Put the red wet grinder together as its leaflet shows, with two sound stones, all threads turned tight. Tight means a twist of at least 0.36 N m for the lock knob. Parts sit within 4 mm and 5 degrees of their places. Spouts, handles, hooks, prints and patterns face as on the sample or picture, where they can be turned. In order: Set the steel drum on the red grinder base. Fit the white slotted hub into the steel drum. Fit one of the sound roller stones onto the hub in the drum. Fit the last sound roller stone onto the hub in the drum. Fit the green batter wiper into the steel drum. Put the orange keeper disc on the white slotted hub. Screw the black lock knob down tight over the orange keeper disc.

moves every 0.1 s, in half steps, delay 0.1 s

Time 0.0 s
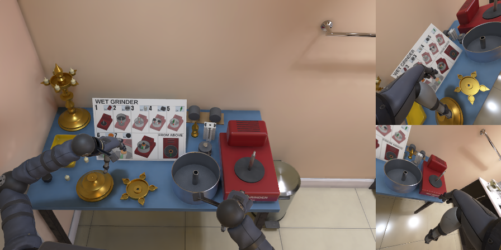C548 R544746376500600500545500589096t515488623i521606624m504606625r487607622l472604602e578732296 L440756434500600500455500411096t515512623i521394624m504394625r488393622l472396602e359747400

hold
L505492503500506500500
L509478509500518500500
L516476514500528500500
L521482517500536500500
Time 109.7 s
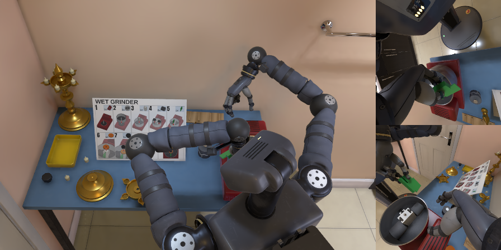C548 R562735481525587458405514473068t515505625i524588625m506588625r490541566l479539559e632709464 L550740431489573568446438557008t515466624i524443626m506442625r490457556l478458551e470707410

hold
hold
hold
L508492503493492498500
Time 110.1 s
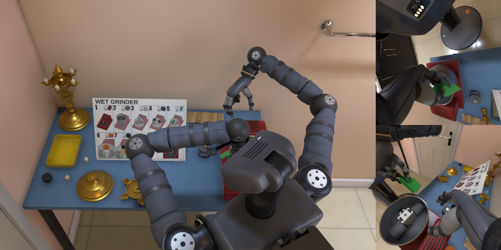C548 R562735481525587458405514473068t515505625i524588625m506588625r490541566l479539559e632709464 L551740431489573568446438557008t515466624i524443626m506442625r490457556l478458551e470707410

L520486506486482497500e521474505
L527486507482476496500e527458502
L528488509480472494500e527456499
L528490509479470493500t503480493i498511495e525460497
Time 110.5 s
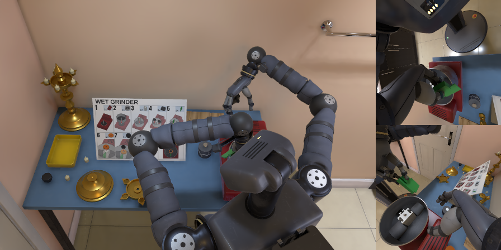C548 R562735481525587458405514473068t515505625i524588625m506588625r490541566l479539559e632709464 L554738432482580558437446555008t515466624i524443626m506442625r490457556l478458551e475700410

L528492509480470491500e523464497
L528496509479472490500e520470497
L527498510480472488500e518472496
L527498510482472487500e514474495
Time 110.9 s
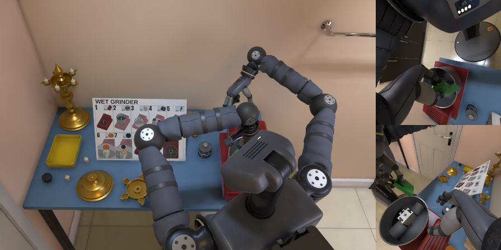C548 R562735481525587458405514473068t515505625i524588625m506588625r490541566l479539559e632709464 L560737433477589540423458548008t515466624i524443625m506442625r490457556l478458551e479693410

L527498510482472487500e513478496
L525500509483470486500e510480496
L525502509483470486500e509482494
L525502509485472484500e506486494
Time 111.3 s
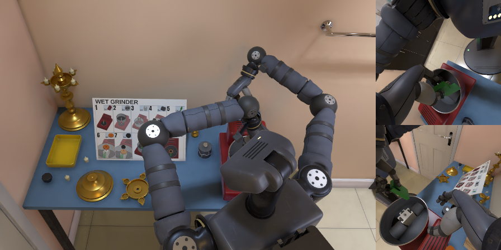C548 R562735481525587458405514473068t515505625i524588625m506588625r490541566l479539559e632709464 L566737435479595523410472534008t515467624i524443625m506442625r490457556l478458551e482688409

L524502510486472483500e501496499
L524504510486472483500
L525508509488470481500
L524514507488470481500
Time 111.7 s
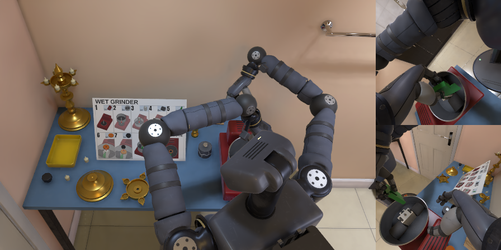C548 R562735481525587458405514473068t515505625i524588625m506588625r490541566l479539559e632709464 L572738436487599509402486516008t515467624i524443625m506442625r490457556l478458551e482689409

L521518507489472480500
L517526506493480484500
L511530503496488490500
L506520500499494496500
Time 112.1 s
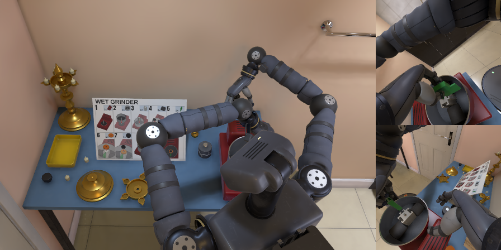C548 R562735481525587458405514473068t515505625i524588625m506588625r490541566l479539559e632709464 L576743438498600500400498499008t515467624i524443625m506442625r490457556l478458551e480694410

L501506499
hold
L500500500500500500500
hold
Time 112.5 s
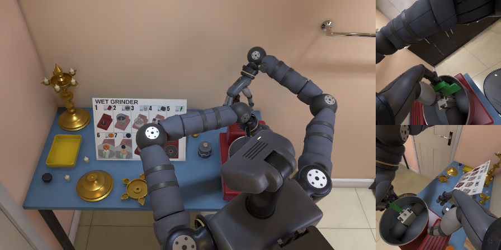C548 R562735481525587458405514473068t515505625i524588625m506588625r490541566l479539559e632709464 L577745437500600500400500497008t515467624i524443625m506442625r490457556l478458551e479694410

hold
hold
L496506499499502496500
L493514498497504494500
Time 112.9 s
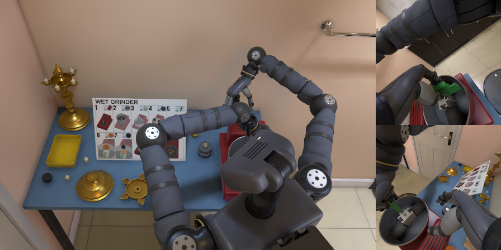C548 R562735481525587458405514473068t515505625i524588625m506588625r490541566l479539559e632709464 L577745438501600500400501498008t515467624i524443625m506442625r490457556l478458551e479695410

L493520498497504494500
L497518500
L500516500
L500514500
